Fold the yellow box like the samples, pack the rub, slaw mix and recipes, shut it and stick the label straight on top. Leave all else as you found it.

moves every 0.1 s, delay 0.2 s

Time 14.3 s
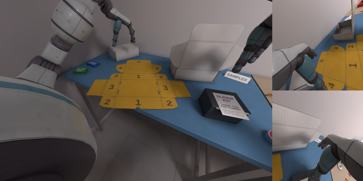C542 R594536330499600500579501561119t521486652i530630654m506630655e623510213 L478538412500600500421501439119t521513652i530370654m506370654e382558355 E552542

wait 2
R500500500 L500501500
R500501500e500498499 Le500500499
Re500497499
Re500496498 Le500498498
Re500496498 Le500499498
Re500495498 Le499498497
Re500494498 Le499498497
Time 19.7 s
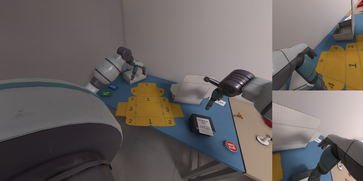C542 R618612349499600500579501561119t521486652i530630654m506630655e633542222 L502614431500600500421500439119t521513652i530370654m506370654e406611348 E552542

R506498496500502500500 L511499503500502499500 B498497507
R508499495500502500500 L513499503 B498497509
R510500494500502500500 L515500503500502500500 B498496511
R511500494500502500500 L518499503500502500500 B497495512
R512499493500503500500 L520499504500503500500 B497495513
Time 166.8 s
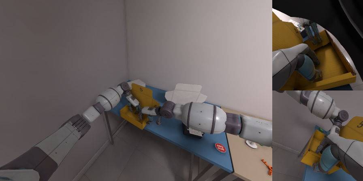C533 R513650375487599511425483564046t521529653i530589655m506601655e627572286 L491658408499600500411499545022t522462653i530421654m506418654e414609329 E515533

R498509503493500492500
R498510504494500492500
R498510503494500493500t500502500m500498500e485491515
R499508503494500492500i500498500
R500506503494500492500t500502500
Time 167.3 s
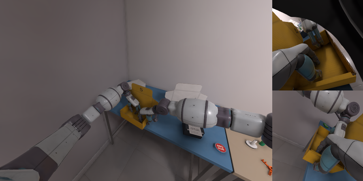C533 R513654375497600502423496564040t521530652i530586654m506594654e621568293 L491658408499600500411499545022t522462653i530421654m506418654e414609329 E515533

R501506502493500492500t500502500i500497500m500499500
R503506501494500492500m500498500
R502504501496500494500t500502500i500497500
Rt500502500i500497500m500498500
Rt500502500
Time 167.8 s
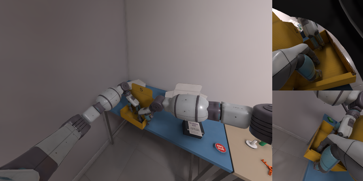C533 R513657376511599491424514563035t522532653i530584654m506591654e614564300 L491658408499600500411499545022t522462653i530421654m506418654e415609329 E515533

Rt500502500i500497500m500498500
Ri500496499
R502503500t500502499m500498500
Ri499495499
R503502499t500502500
R504501498
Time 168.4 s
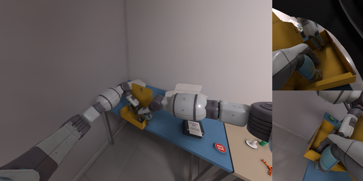C533 R513657375513599489424517563031t522535652i530583654m506588654e613563301 L491658408499600500411499545022t522462653i530421654m506418654e415609329 E515533

R505501498
R504501499
R504501499i500494499
R503500499
hold
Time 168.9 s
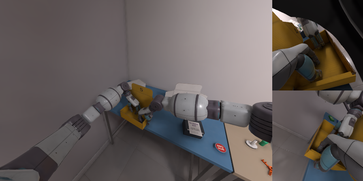C533 R514656375513599490424517563030t522536652i529585655m506588654e614563300 L491658408499600500411499545022t522462653i530420654m506418654e415609329 E515533

hold
R502501500
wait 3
R502500500
R502499500
R502498499
R503498499
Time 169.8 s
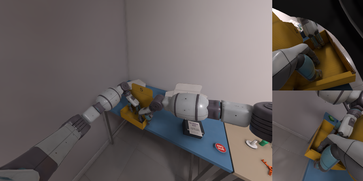C533 R515656374514598489424517563031t522536652i530586655m506589654e614563300 L491658408500600500411500545022t522462653i530420654m506418654e415609329 E515533

hold
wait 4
R501500500
hold
R501499500
hold
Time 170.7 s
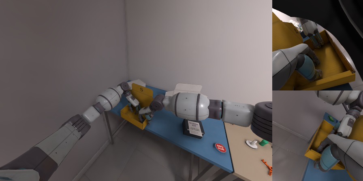C533 R515655374514598489424517563031t522536652i530586655m506589654e615562299 L491658408500600500411500545022t522462653i530419654m506418654e415609329 E515533

hold
R501500500
hold
hold
R501501500
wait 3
R501500500
hold
R501499500
R501499500
hold
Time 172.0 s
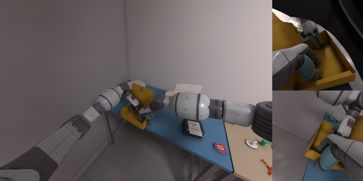C533 R515654374514598489424517563031t522536652i530586655m506588654e615562299 L491658408500600500411500545022t522462653i530419654m506418654e415609329 E515533

hold
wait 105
R501503501
R502506501
R502508501
R503509500
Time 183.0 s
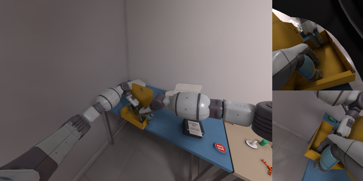C533 R515654374514598489424517563030t522536652i530585655m506588654e615562299 L491658408500600500411500545022t522462653i530419654m506418654e415609329 E515533

R503509500499499500500
R503508500
hold
hold
hold
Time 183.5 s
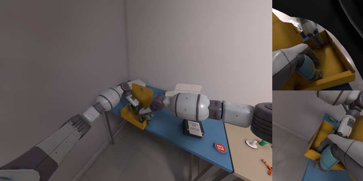C533 R515655375513599489423516562029t522536652i529584654m506588654e615563299 L491658408500600500411500545022t522462653i530419654m506418654e415609329 E515533

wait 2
R501506501
R499506502t500498500i500497500
R498505503t500494500i500501500m500501500
R498503504t500491501i500505500m500502501
R498502504i500505500
Ri500504500
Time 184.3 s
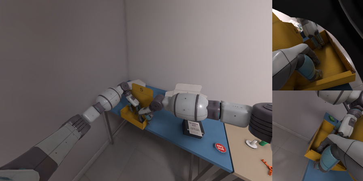C533 R514656375513599489423517562034t522533653i529585655m506588654e614564300 L491657408500600500411500545023t522462653i530420654m506418654e414609329 E515533

hold
R500501501
Rt500499500
Rt500505500i500497500m500499500
R500502501t500506500i500495500
hold
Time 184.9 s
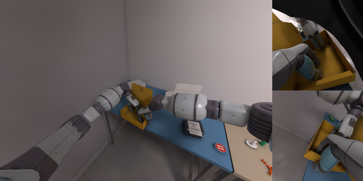C533 R514656375513598489423517562042t522527653i530590655m506590655e613564300 L491658408500600500411500545023t522462653i530420654m506418654e414609329 E515533

Rt500505500i500501500
Rt500504500
Rt500499500i500499500
Rt500510497i500491498m500495498
Rt502522493i500483496m500491497
Rt503531489i500479494m500489497
